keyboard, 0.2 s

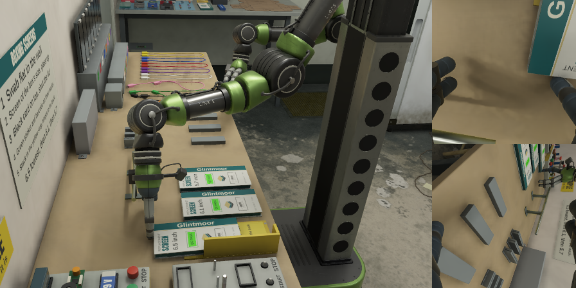R 75 552 1299, -24 47 -85, -13 -88 -45, 126, tips 0 -75 146, 12 75 146, -12 74 147. L -127 632 758, -2 99 12, 14 12 -98, 100, tips 0 59 146, 12 -58 147, -12 -58 146. Base. Camera 1463, 2 50 87, 100 -5 0

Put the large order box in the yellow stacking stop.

L> d19 w1
